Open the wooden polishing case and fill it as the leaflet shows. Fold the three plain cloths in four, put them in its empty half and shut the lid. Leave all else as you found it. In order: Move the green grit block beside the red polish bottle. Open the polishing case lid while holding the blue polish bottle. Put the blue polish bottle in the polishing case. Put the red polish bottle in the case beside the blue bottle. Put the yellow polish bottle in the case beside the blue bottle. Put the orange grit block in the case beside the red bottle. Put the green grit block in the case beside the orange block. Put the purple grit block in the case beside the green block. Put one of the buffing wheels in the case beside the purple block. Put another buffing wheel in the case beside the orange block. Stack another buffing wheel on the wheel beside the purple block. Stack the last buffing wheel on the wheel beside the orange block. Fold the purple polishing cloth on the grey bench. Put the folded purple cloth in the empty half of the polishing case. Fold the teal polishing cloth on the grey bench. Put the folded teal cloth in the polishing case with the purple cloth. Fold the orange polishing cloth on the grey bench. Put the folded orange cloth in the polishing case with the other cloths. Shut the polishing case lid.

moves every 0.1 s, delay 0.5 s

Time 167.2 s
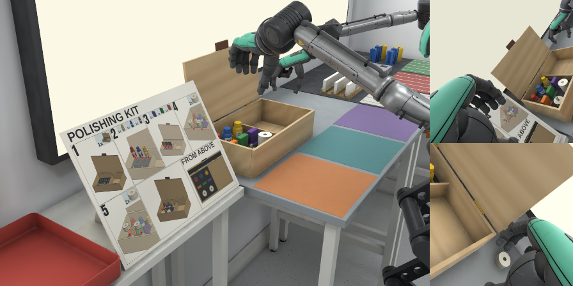C524 R556630644489599502403488522056t514511624i524582625m506582625r490540566l478539559e669565638 L521573493490593535525536410051t515486625i521420625m504420625r488419622l472417610e588566403

R481515511
R485511507
R490507504
hold
hold
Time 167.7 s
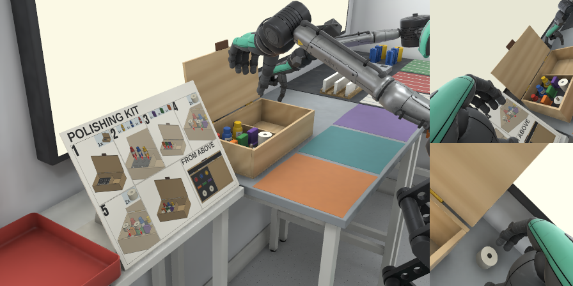C524 R546641656488599505410487542056t514511624i524582625m506582625r490540566l478539559e657580638 L521573493490593535525536410051t515486625i521420625m504420625r488419622l472417610e588566403

hold
hold
R499502500
R498505501e497499500
R498509502
